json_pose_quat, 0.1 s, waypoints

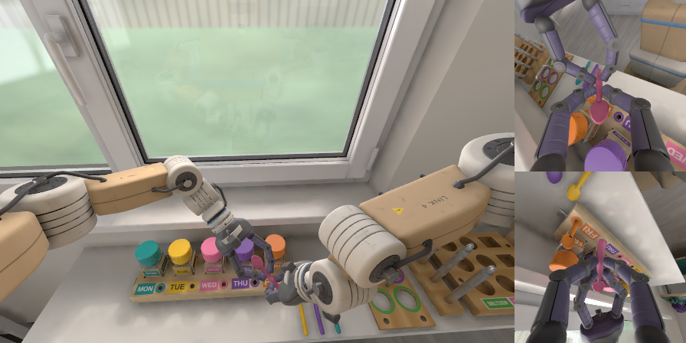R 334 -29 150, 37 33 -87, -76 65 -8, 6, tips 0 -11 146, 0 11 146. L 353 -1 158, -39 -65 -66, -60 72 -35, 6, tips 0 10 146, 0 -13 146. Base. Camera 107 4 653, 79 4 -61, 5 -100 0
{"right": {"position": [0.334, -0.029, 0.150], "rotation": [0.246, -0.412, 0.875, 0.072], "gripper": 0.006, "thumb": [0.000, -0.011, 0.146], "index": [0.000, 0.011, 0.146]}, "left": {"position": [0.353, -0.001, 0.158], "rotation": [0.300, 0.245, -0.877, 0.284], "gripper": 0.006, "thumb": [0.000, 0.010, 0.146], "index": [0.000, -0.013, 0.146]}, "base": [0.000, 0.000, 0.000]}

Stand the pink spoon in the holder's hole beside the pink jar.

{"right": {"position": [0.333, -0.030, 0.151], "gripper": 0.000, "thumb": [0.000, -0.009, 0.146], "index": [0.000, 0.009, 0.146]}, "left": {"position": [0.353, 0.000, 0.159], "rotation": [0.298, 0.245, -0.878, 0.282], "gripper": 0.000, "thumb": [0.000, 0.003, 0.143], "index": [0.000, -0.003, 0.143]}}
